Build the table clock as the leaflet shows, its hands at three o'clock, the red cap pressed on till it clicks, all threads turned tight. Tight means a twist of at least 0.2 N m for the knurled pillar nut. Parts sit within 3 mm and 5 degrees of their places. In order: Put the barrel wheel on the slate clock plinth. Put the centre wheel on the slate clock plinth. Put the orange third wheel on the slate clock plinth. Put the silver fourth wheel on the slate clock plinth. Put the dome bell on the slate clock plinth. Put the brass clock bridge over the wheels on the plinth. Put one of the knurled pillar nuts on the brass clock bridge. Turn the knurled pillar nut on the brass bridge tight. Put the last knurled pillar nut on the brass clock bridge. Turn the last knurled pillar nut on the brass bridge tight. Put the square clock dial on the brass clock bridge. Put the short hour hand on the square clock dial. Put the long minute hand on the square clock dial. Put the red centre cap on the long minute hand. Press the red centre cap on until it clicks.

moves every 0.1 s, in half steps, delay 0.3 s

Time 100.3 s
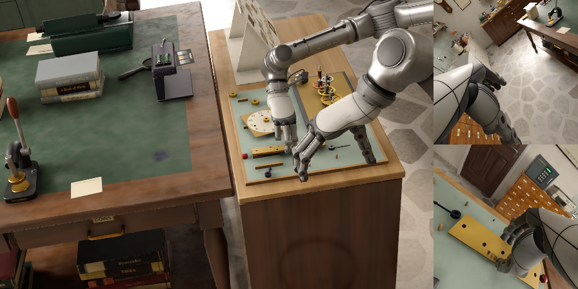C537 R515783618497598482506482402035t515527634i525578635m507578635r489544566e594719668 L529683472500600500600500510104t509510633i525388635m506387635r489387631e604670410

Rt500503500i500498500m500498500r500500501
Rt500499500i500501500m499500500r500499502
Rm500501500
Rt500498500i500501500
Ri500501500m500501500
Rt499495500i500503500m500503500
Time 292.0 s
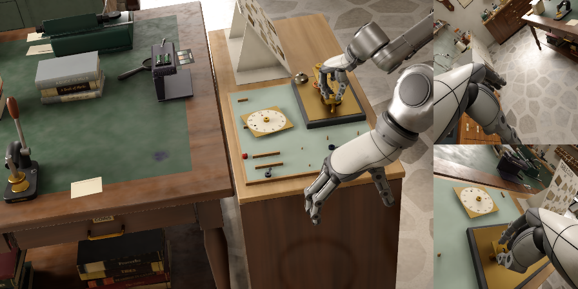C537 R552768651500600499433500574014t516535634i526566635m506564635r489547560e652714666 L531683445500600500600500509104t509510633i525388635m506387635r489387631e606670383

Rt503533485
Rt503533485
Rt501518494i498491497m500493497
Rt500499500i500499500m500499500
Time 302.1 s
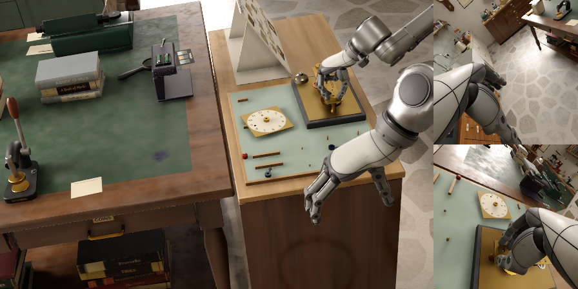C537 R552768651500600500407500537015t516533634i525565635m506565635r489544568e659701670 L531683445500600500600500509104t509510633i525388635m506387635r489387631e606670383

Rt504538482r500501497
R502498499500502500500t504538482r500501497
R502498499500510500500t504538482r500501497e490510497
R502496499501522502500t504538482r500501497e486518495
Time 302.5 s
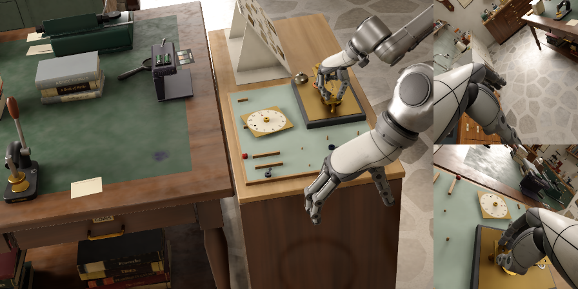C537 R552768651500600500407500538015t516533634i526564635m508565635r489544565e659701670 L531683445500600500600500509104t509510633i525388635m506387635r489387631e606670383

R502498499501536502500t504538482
R502498499500544500500t504538482r500501499
R502496499500548500500t504538482i496482492m497480489r500501499
R502496499500548500500t504538482
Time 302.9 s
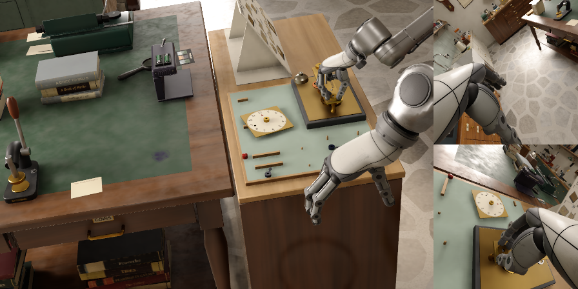C537 R552768651499600500415499552014t516533634i526563635m508565635r489546561e657706669 L531683445500600500600500509104t509510633i525388635m506387635r489387631e606670383

R502496499500540500500t504537482m500483491
R503496500502530499500t504537482m505486493
R501496502502516499500t503537483
Rt503536483m503483492
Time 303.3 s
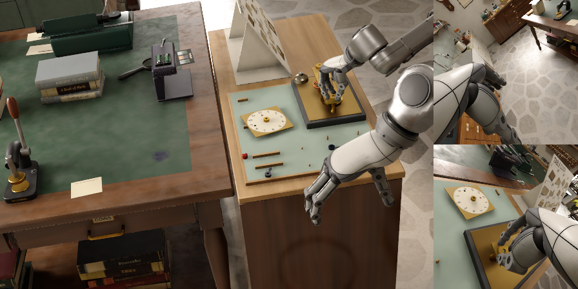C537 R552768651499600500437500577011t516535633i527563635m501561633r489547560e652715666 L531683445500600500600500509104t509510633i525388635m506387635r489387631e606670383

Rt503537483i495482492
Rt503537483
Rt501528489i496486494m499486493
Rt500510497i499495498m499495498
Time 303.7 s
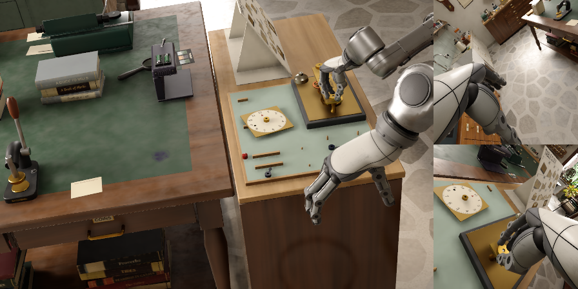C537 R552767651500600500442499581013t516534633i527563635m507564635r489547560e650716665 L531683445500600500600500509104t509510633i525388635m506387635r489387631e606670383

Rt500500499i500501500m499500500
Rt500500499
Ri500501500m500501500
R503498498t500501500i500501500
Rt500499500i500503500m500503500
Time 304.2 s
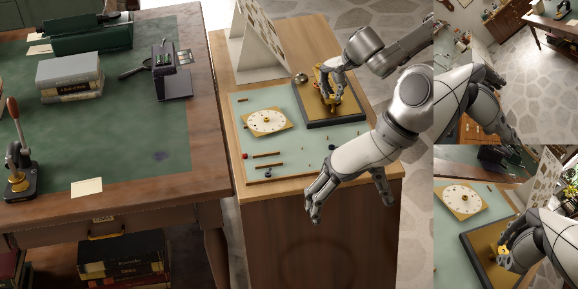C537 R552767651500600500442499581017t516532633i528565635m507565635r489547560e650716665 L531683445500600500600500509104t509510633i525388635m506387635r489387631e606670383

Rt499495501i500507500m500508500r500499503
Rt499493501i498510500m500511500r500497506
Rt499496501i498507500m500507500r500497507
Rt500499500i499503500m500502500r500498507
Rr500500505
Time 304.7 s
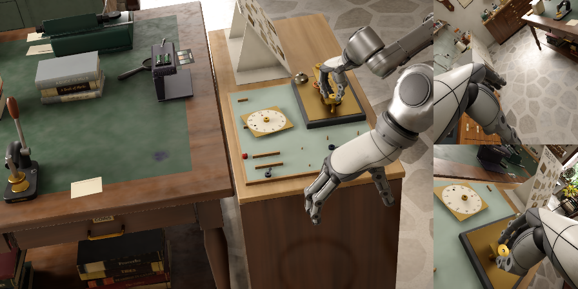C537 R552767651500600500442500582026t515528634i527570635m507571635r489546562e650716665 L531683445500600500600500509104t509510633i525388635m506387635r489387631e606670383

hold
Rr500500502
hold
hold
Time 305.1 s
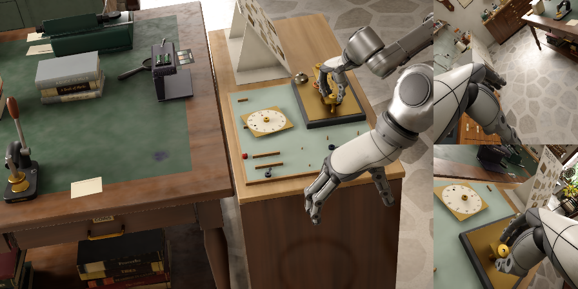C537 R552767651500600500442500582033t515526634i526576635m507575635r489543570e650716665 L531683445500600500600500509104t509510633i525388635m506387635r489387631e606670383

R502482499
R503470500e492480506
R502478499
hold
hold
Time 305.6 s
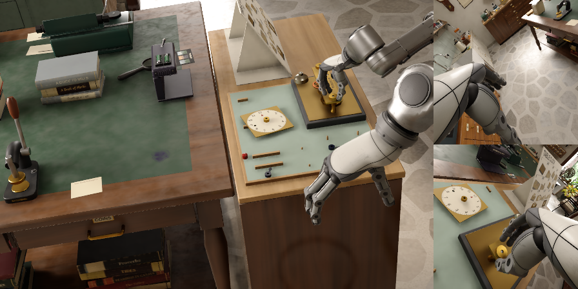C537 R552764651500600500442499582033t515526634i526575635m507575635r489543571e650714666 L531683445500600500600500509104t509510633i525388635m506387635r489387631e606670383

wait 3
Rt499496501i499505502m500496498
Rt498486502i497517503m499482485
Rt495473501i494526501m499475467
Rt496471498i495529497m500480458
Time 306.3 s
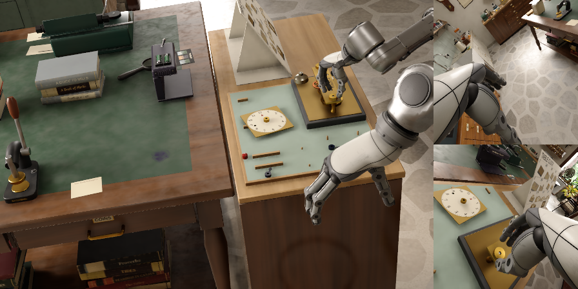C537 R552764651500600500442500582034t514525634i526577636m507574635r489543571e649713666 L531683445500600500600500509104t509510633i525388635m506387635r489387631e606670383

Rt497478497i494519496m501491464
Rm501498483
Ri497503499m501498493
Rm500499496
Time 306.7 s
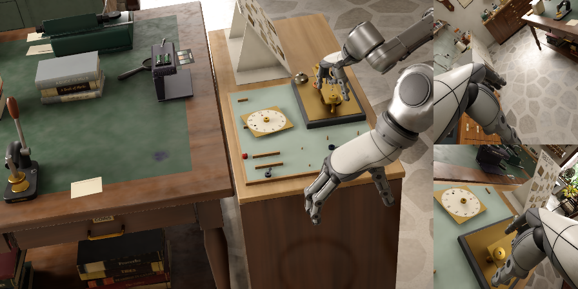C537 R552764651500600500442500582068t509494634i519609635m506548589r489543571e649713666 L531683445500600500600500509104t509510633i525388635m506387635r489387631e606670383

hold
hold
Rt501502501i500497501
R493500500t501506501i500492501
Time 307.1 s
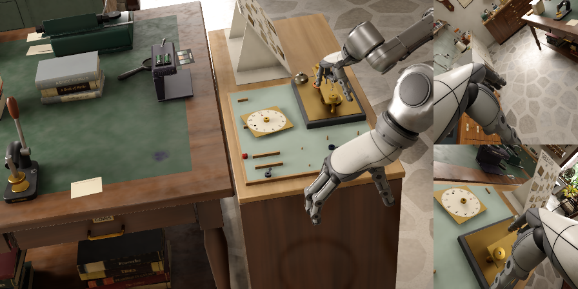C537 R552764651500600500442500582073t509490633i517612634m506547581r489543571e649713666 L531683445500600500600500509104t509510633i525388635m506387635r489387631e606670383

R483502500500498500500t502509501i500489501
R479504498t502510500i500489500
R478504501500498500500t501507500i500490499
R478504501i500490496
R477504499500498500500t501502499i500490493
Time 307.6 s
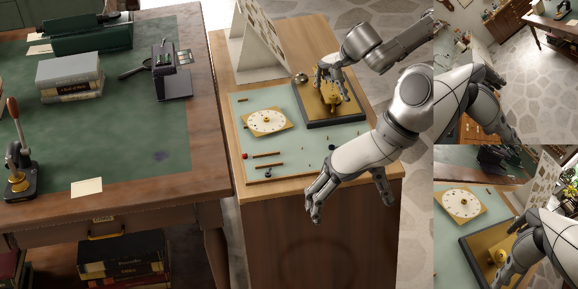C537 R549764651500600500441500581061t510496634i517602636m506547580r489543571e646715665 L531683445500600500600500509104t509510633i525388635m506387635r489387631e606670383

R472506499498496501500t501506499i500490490
R467508502498496501500t502509496i500491492
R464508502500496500500t502510493i500491496
R466508501500496500500t503510490i501491499
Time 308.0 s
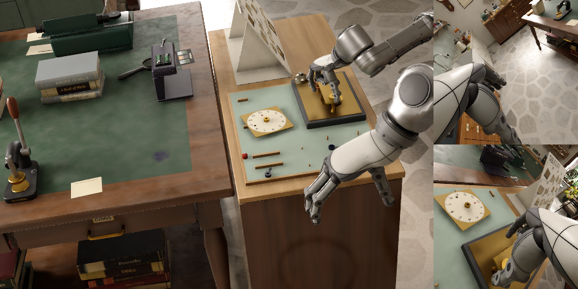C537 R543766651500600500440500580047t511503634i517588630m506547580r489543571e642717663 L531683445500600500600500509104t509510633i525388635m506387635r489387631e606670383

R467508499500496500500t502509492i500495500
R466508501498496501500t502510495i501496500
R466508501498496501500t501508498
R466508501t501506500i500498500
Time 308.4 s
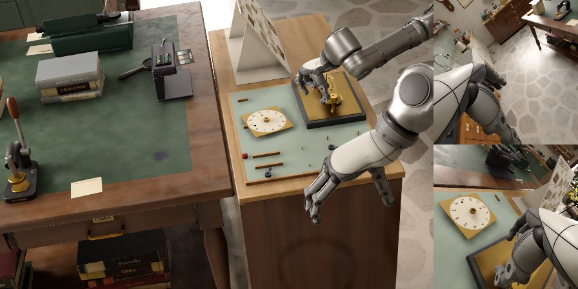C537 R535769652501600499438501578028t514517625i517576624m506547580r489543571e635719661 L531683445500600500600500509104t509510633i525388635m506387635r489387631e606670383

R466506501501496502500t501505500e465504486
R466508501500496500500t500502499i501493498m500500499r500500499
R466508501500496500500t500501500i500499500m500501500r501500500
R466508501500496500500t500501500i500501500r501500500
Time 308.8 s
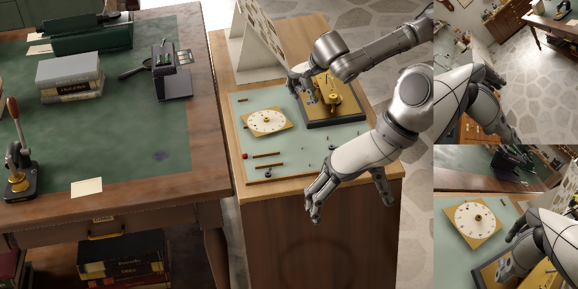C537 R527771652501600498436502577018t516526622i518573624m506547580r489543571e629721658 L531683445500600500600500509104t509510633i525388635m506387635r489387631e606670383

R467506502501496502500r500500501
R467508502500496503500
R466506501498496501500
R467506499
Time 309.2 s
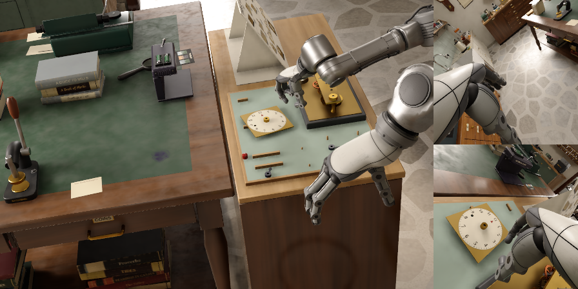C537 R518773653502600498433503574015t516528622i518572624m507547580r490543571e622722654 L531683445500600500600500509104t509510633i525388635m506387635r489387631e606670383

R472506499501498502500
R477504499501496502500
R481502501
R481502501
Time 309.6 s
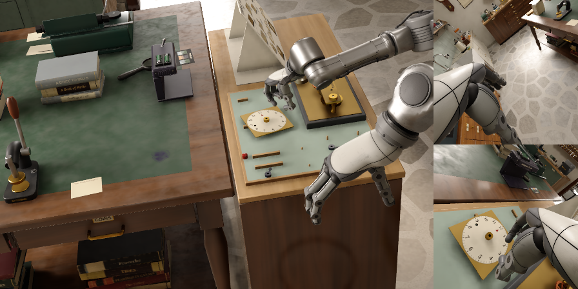C537 R511776653503600497432504573015t516529622i518573624m506547580r489543572e615723650 L531683445500600500600500509104t509510633i525388635m506387635r489387631e606670383

R483504500500498500500
R482502499
hold
R499498498
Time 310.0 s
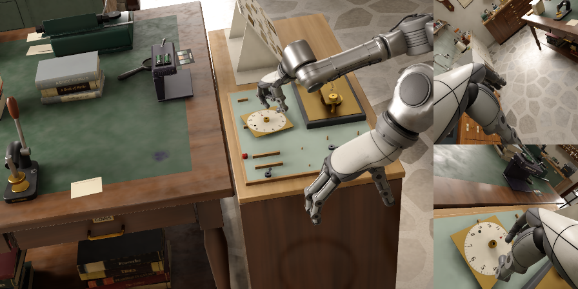C537 R506777654503600497430504572015t516529622i518573624m506547580r489543572e611724647 L531683445500600500600500509104t509510633i525388635m506387635r489387631e607670383

hold
hold
R495512496499498506500
R488526494500496510500
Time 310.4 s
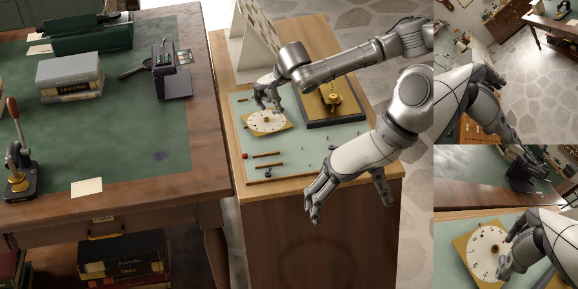C537 R504778654503600497430504571015t516529622i518573624m506547580r489543572e610724646 L531683445500600500600500509104t509510633i525388635m506387635r489387631e607670383

R492528496
R498524497501498504500
R502514499
R503504500
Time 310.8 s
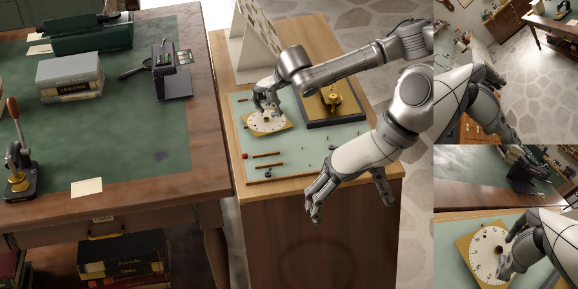C537 R502782653499600497428501570015t516529622i518573624m506547580r489543572e610727645 L531683445500600500600500509104t509510633i525388635m506387635r489387631e607670383

hold
hold
R503502498
R503506498t500501500i500498500
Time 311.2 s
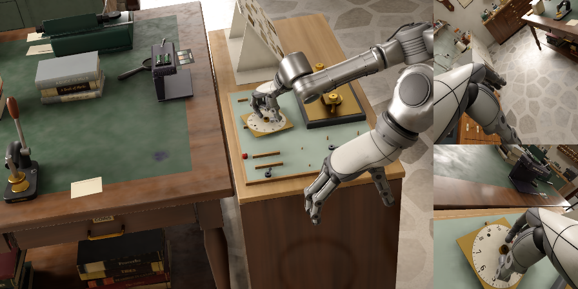C537 R501785653498600497428500569015t516529622i518573624m506547580r489543572e610728644 L531683445500600500600500509104t509510633i525388635m506387635r489387631e607670383

Rt501505500i501495500
Ri500496500
Rt501504500i500495500
Rt501504500i500496500
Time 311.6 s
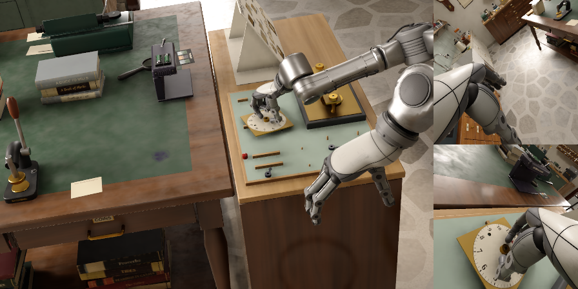C537 R501785653497600498428500569013t516530622i518571623m506547580r489543572e611728644 L531683445500600500600500509104t509510633i525388635m506387635r489387631e607670383

Rt501504500
Rt501504500i501496500
Rt500499500i500496501
R502502499t500501500i500501500
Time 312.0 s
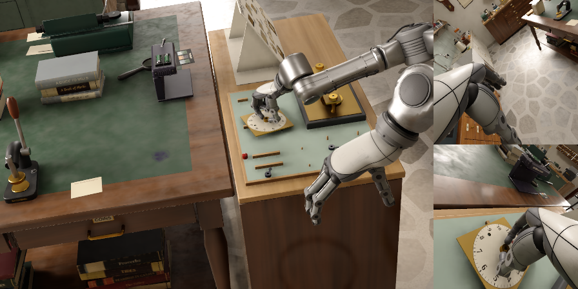C537 R501785653497600498428500569006t517535622i518567623m507547580r489543572e611728644 L531683445500600500600500509104t509510633i525388635m506387635r489387631e606670383

Rt500504499i500499499m500500499r500500499
Rt501508498i501496498m500500497r500500497
Rt501509497i501494498
Rt501508497m500500497r500500497
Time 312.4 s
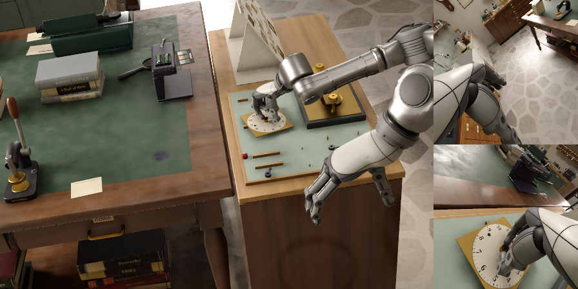C537 R501785653497600498428500569005t517535622i519566623m507547580r489543572e610728644 L531683445500600500600500509104t509510633i525388635m506387635r489387631e606670383

Rt501508498m500500497r500500497
Rt501507498m500500497r500500497
Rt501507498m500500497r500500497
Rt501507498m500500497r500501497
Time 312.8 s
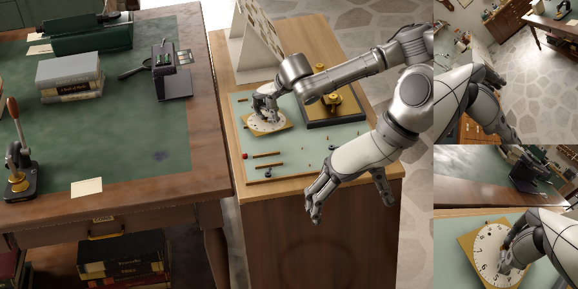C537 R501786653497600498428500569003t517537622i519565622m507547576r489543568e611728644 L531683445500600500600500509104t509510633i525388635m506387635r489387631e606670383

Rt501510497i501492497m500500497r500501497
Rt502518493i503484493m500500497
Rt503527487i505476486m500501497r500501498
Rt503527487
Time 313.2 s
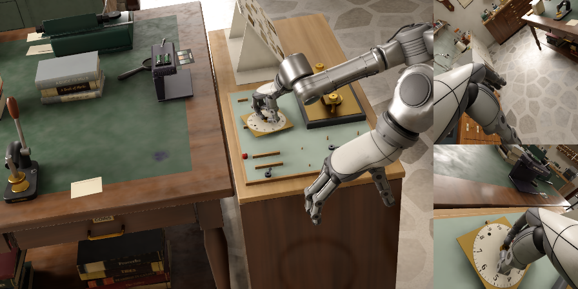C537 R501786653497600498428500569003t517537622i519565622m507548572r489544564e611728644 L531683445500600500600500509104t509510633i525388635m506387635r489387631e606670383

Rt503527487i504476486m500501498r500501498
Rt503527487r500501499
Rt503527487r500501499
Rt503527487
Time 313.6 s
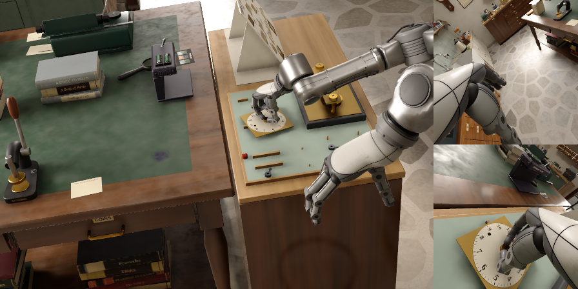C537 R501786653498600498428500569002t518538622i519564622m507549569r489545561e610728644 L531683445500600500600500509104t509510633i525388635m506387635r489387631e606670383

Rt503527487
Rt503527487
R502498499t503527487
R502496499t503527487
R502494499t503527487e494492502
R502490499t503527487
R502480499t503527487
R503474498t503527487
R503480498t503527487
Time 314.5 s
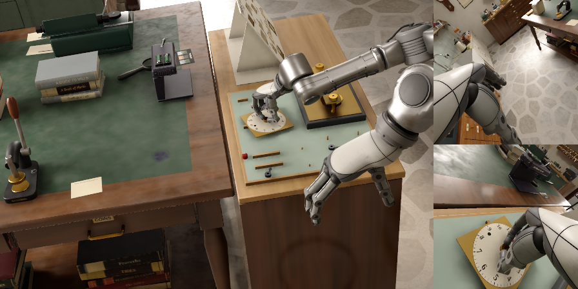C537 R501785653498600498428500569002t518538622i519565622m507549568r489546561e610727645 L531683445500600500600500509104t509510633i525388635m506387635r489387631e606670383

Rt503527487
Rt503527487
Rt503527487
R502494499t503527487
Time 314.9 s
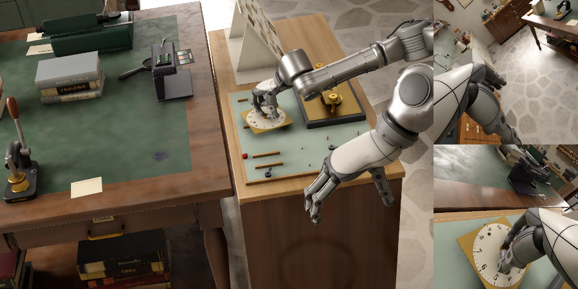C537 R501782653498600497428500569002t518538622i519565622m507549568r489546561e611726646 L531683445500600500600500509104t509510633i525388635m506387635r489387631e607670383

R503484500500496500500t503527487
R503474500500490500500t503527487
R503466500500486500500t503527487
R503458498500484500500t503527487
R503448498500478500500t503527487
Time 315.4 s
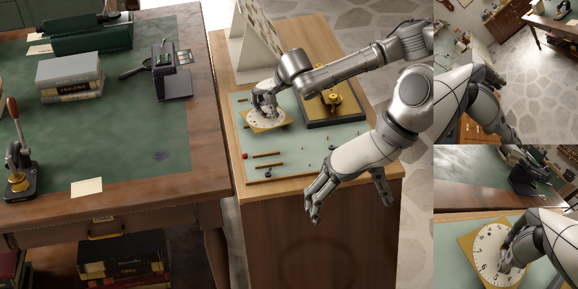C537 R501780653498600497426500568002t518538622i519565622m507549568r489546561e611725647 L531683445500600500600500509104t509510633i525388635m506387635r489387631e606670383

R503442500500474500500t503527487
R506434501500472500500t503527487
R511428502499470498500t503527487
R523430508499468498500t503527486
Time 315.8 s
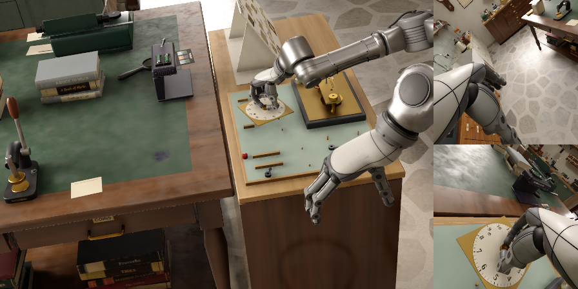C537 R501771653498600498417500556002t518538622i519565622m507549568r489546561e613718652 L531683445500600500600500509104t509510633i525388635m506387635r489387631e606670383

R532436513500468500500t503527486
R547450520500468500500t503527486e540442537
R558462524499468498500t503527487
R563476528499468498500t503527487
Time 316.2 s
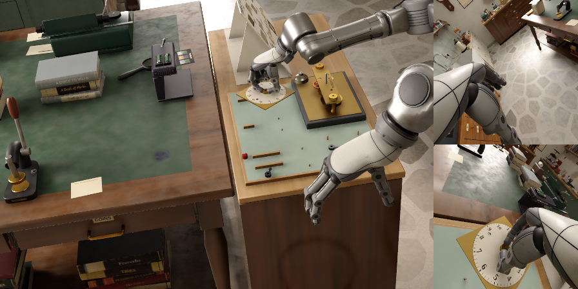C537 R505757654500600498406500535002t518538622i519565622m507549568r489546561e619708659 L531683445500600500600500509104t509510633i525388635m506387635r489387631e606670383

R566486528499466498500t503527486
R567492527499468498500t503527486
R567494527500468500500t504527486
R569494529502468499500t504527486
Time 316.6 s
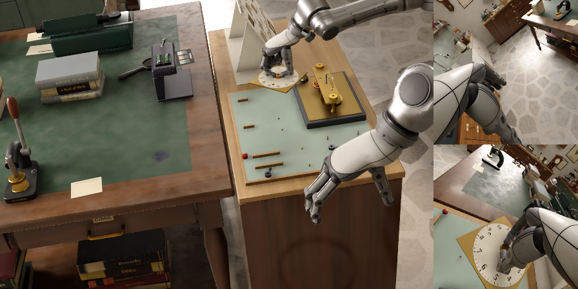C537 R517751660501600498401501511002t518538622i519565622m507549568r489546561e632695667 L531683445500600500600500509104t509510633i525388635m506387635r489387631e607670383

R569496529500468497500t504527486
R569498529499468498500t504527486
R566500528499468498500t504527486
R561508525500470497500t504527486
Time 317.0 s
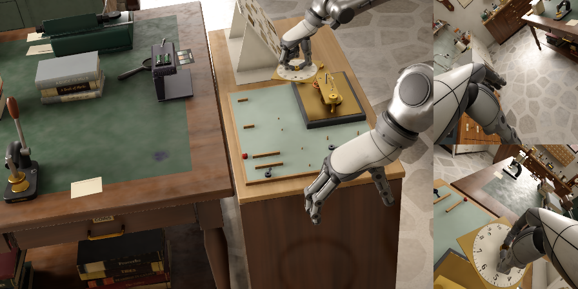C537 R531750666501600500401501486002t518538622i519565622m507549568r489546561e643683671 L531683445500600500600500509104t509510633i525388635m506387635r489387631e607670383

R554516522502474499500t504527486
R542522516500478500500t504527486i505476486
R531526512499480498500t504527486
R519526506500484497500t503527486
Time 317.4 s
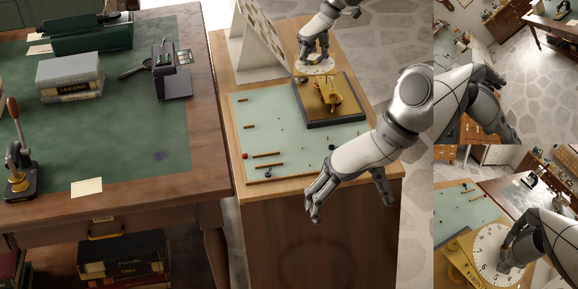C537 R544752672502600501407502463002t518538622i519565622m507549568r489546561e651678672 L531683445500600500600500509104t509510633i525388635m506387635r489387631e606670383

R508522501502490499500t503527486
Rt503527486
R503500498t503527486
Rt503527486
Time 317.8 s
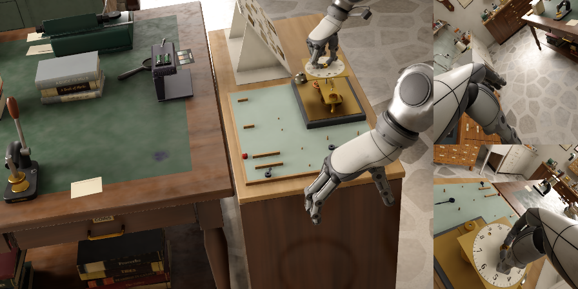C537 R549758674502600501413502451002t518538622i519565622m507549568r489546561e652685672 L531683445500600500600500509104t509510633i525388635m506387635r489387631e606670383

Rt503527486
Rt503527486
Rt503527486
R504500499500498500500t503527486
R503506498499496498500t503527486
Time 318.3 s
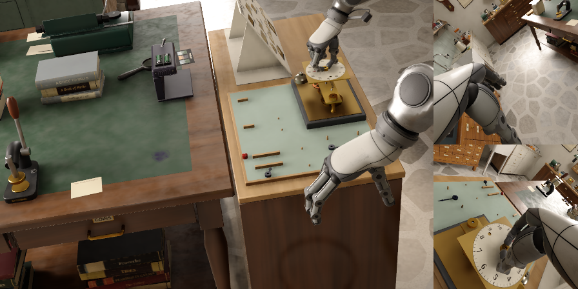C537 R549759674502600501413502450002t518538622i519565622m507549568r489546561e652685672 L531683445500600500600500509104t509510633i525388635m506387635r489387631e606670383

R503510498t503527486
R502510499502498499500t503527486
R502512499t503527486
R503518498t503527486
